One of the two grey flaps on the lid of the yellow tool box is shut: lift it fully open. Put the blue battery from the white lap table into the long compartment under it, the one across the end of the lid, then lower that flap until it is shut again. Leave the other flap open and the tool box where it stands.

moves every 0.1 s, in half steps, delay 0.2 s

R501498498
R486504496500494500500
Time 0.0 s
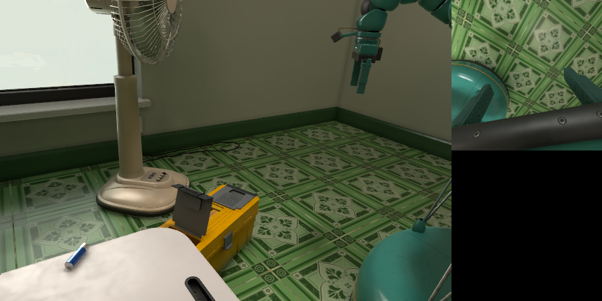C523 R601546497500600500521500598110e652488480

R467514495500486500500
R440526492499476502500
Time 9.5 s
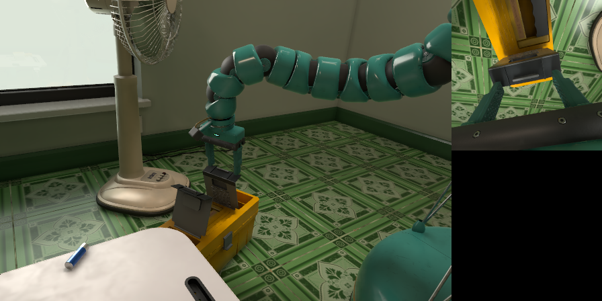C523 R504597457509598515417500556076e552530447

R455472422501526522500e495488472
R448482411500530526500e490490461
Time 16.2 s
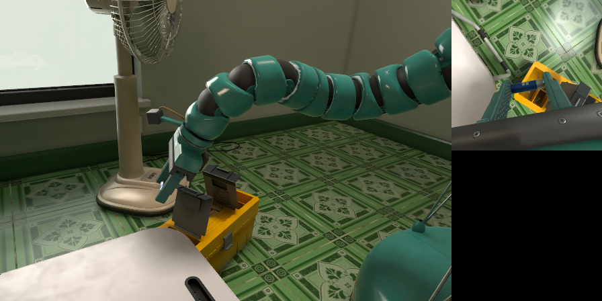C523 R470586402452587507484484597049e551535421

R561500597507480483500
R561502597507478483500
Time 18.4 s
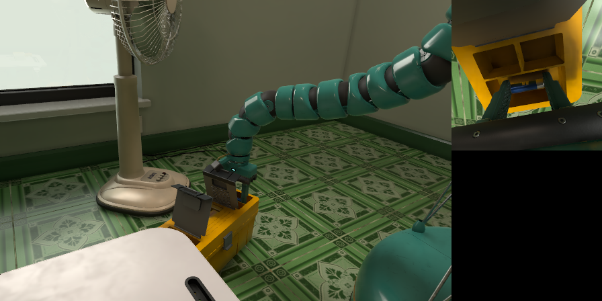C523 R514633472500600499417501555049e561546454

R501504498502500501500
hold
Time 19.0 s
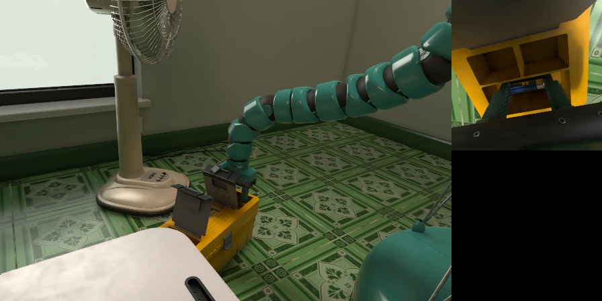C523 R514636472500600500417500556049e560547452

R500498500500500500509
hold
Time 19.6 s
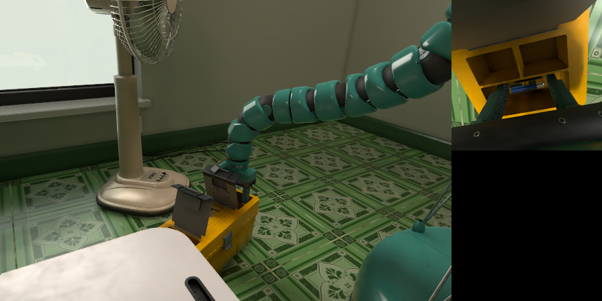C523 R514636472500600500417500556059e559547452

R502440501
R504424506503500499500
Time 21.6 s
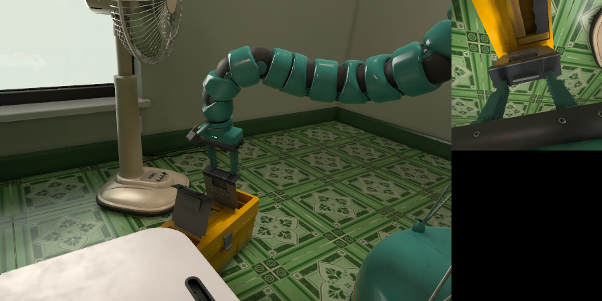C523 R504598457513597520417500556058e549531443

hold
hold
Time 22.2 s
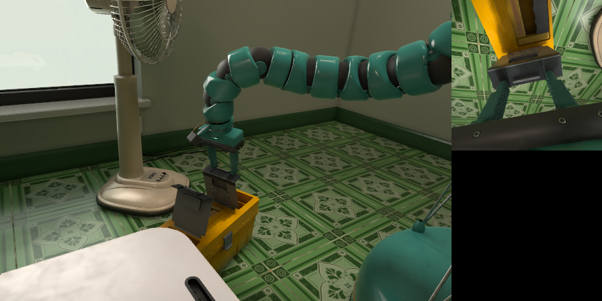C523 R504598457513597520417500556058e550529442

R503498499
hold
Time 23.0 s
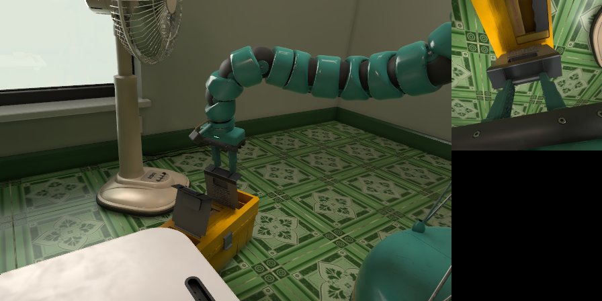C523 R505598459511598518417499556040e551529445

R536520550485500509500
R536528550485500509500
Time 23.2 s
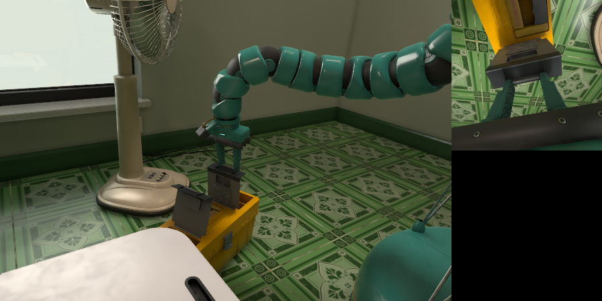C523 R508599463509599514417500555040e556529451

R533536546485500509500e550530547
R529542540485500509500
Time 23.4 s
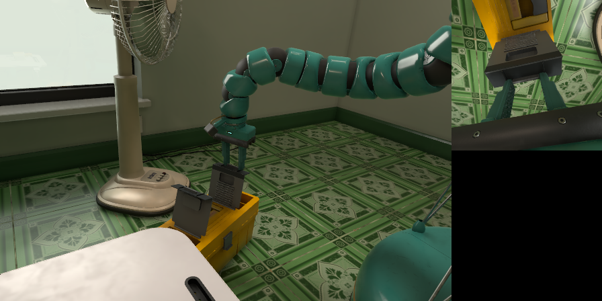C523 R512601469505600508417500556040e561530457

R525546534485500511500
R522552531485500509500
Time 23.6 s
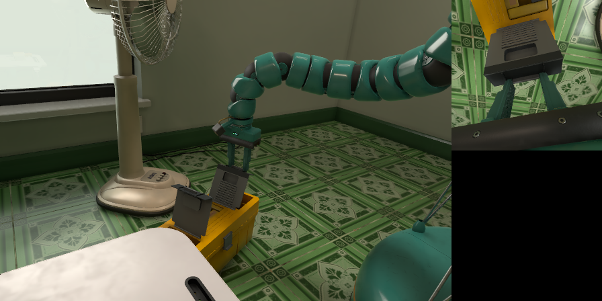C523 R515605474502600503417500556040e567533463

R518554525485500509500
R514556519487500510500
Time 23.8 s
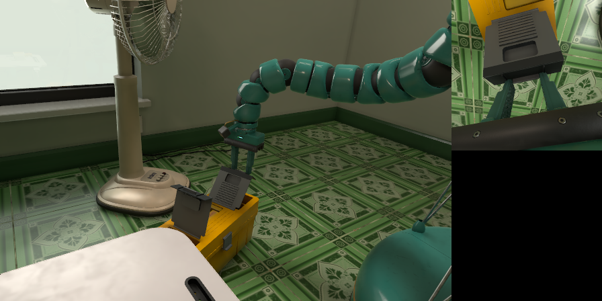C523 R518611478498600497417500556040e571536466

R512558514487500510500
R507558509488500508500
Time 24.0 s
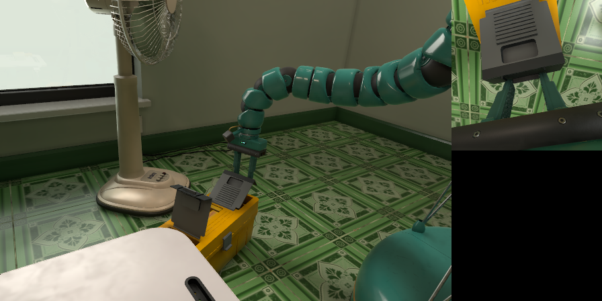C523 R519617481494599491417500556040e574539468

R505554504490500509500
R502548501492500508500
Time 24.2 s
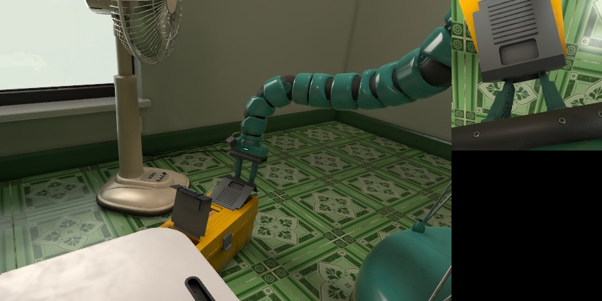C523 R520623482490598485417500556040e575542469

R501536498493500506500
R498522499497498503500
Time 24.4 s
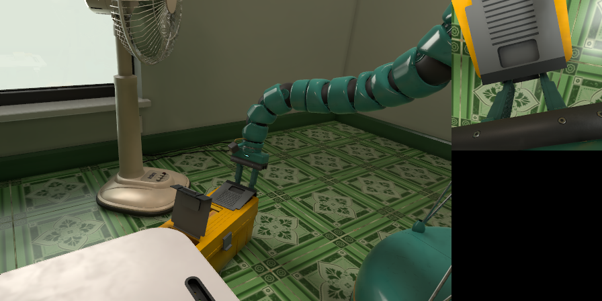C523 R521630482487597481417500556040e574545468

R501510498
R501506498
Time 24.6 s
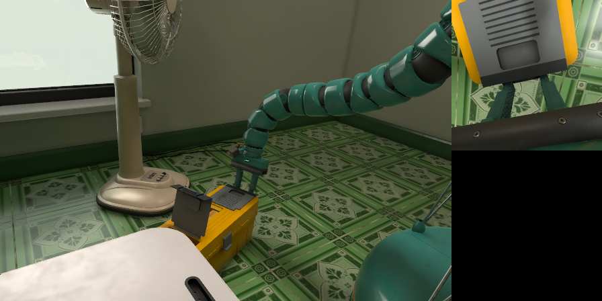C523 R521633482485597479417500556040e572547468

hold
hold
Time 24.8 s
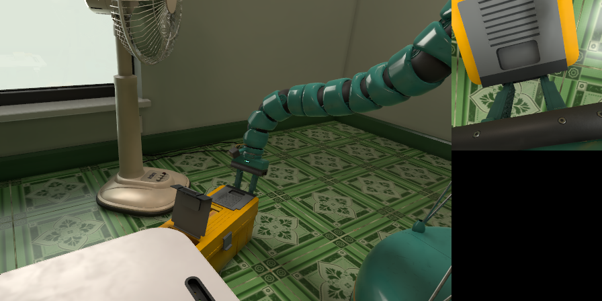C523 R520633482485596478417500556039e572547468

R501506498500500500524
hold
hold
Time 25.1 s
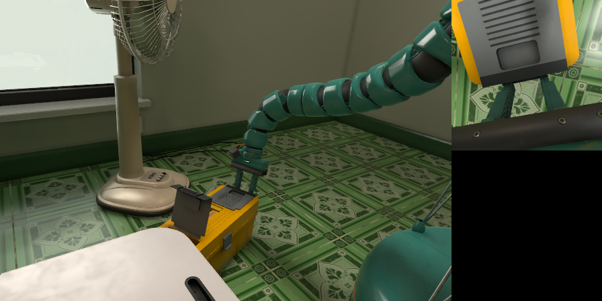C523 R520633482485596478417500556039e572547468

hold
R498498499
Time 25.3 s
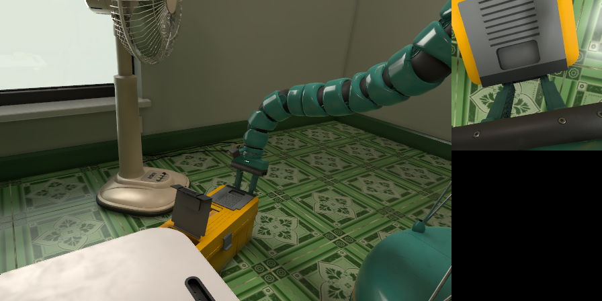C523 R521634482485596478417500556045e572547468

hold
R501490503
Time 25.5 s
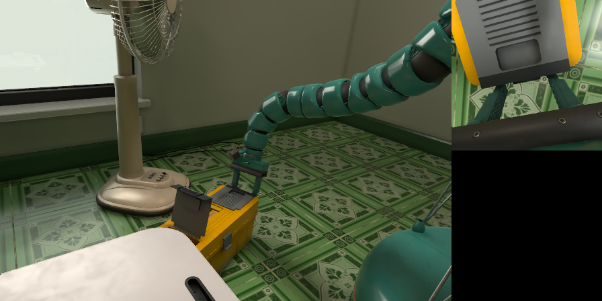C523 R521634482485596478417500556063e571548468

R505474509
R512454518
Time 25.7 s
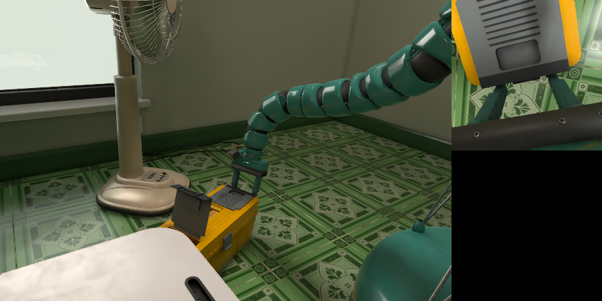C523 R521634482485596478417500556063e571548468

R518432525
R521420528500500500500
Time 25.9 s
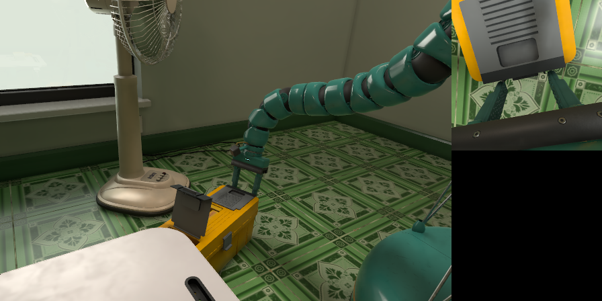C523 R521631483485596478417500556063e573547469

R518430525
R513452516
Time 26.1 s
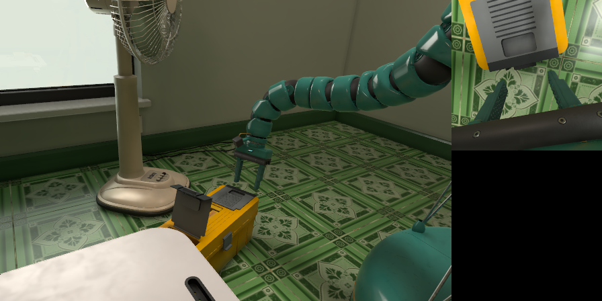C523 R523625485485597479417500556063e577545472

R508476508
R502490501
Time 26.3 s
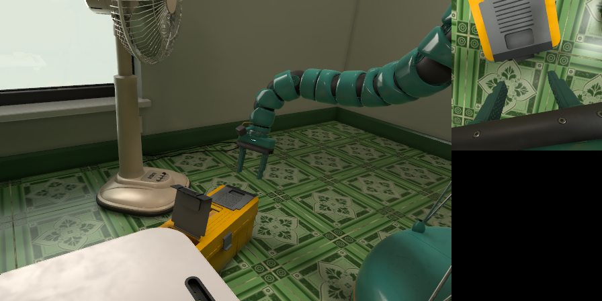C523 R525616488485597479417499556063e581541475

hold
hold
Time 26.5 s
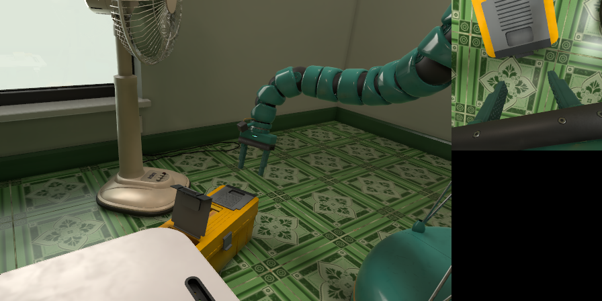C523 R526615489485597479417500556063e582540476

hold
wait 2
R498498499
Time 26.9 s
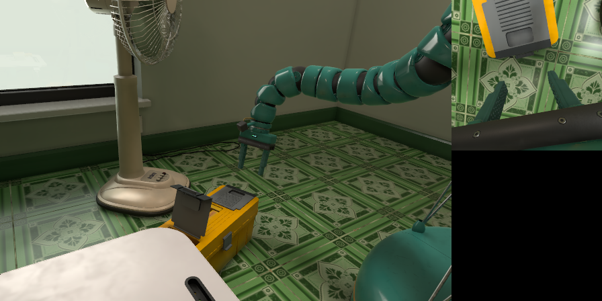C523 R525615489485597478417500556063e582540477

hold
hold
hold
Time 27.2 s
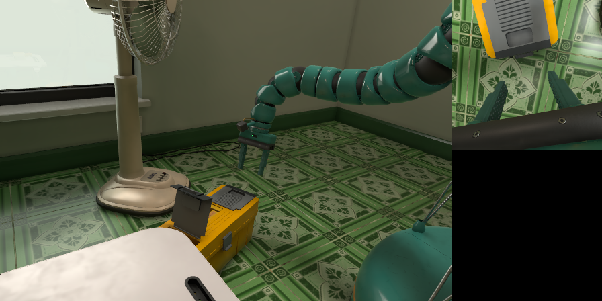C523 R525615489485597478417500556063e582540477

hold
hold
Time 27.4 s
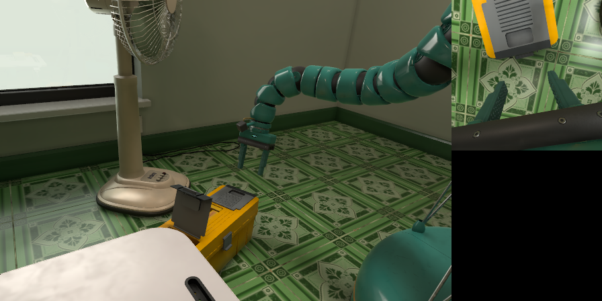C523 R525615489485597478417500556063e582540476

hold
hold
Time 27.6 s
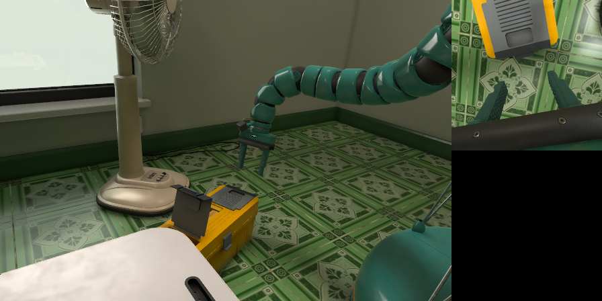C523 R525615489485597478417500556063e582540476

hold
hold
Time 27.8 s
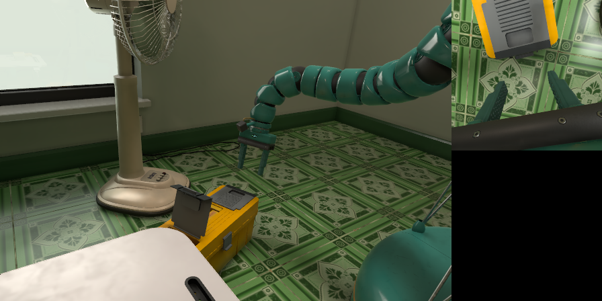C523 R525615489485597478417500556063e582540476

hold
hold
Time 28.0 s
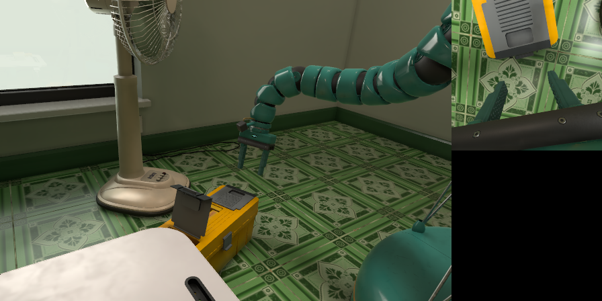C523 R525615489485597478417500556063e582540476

done
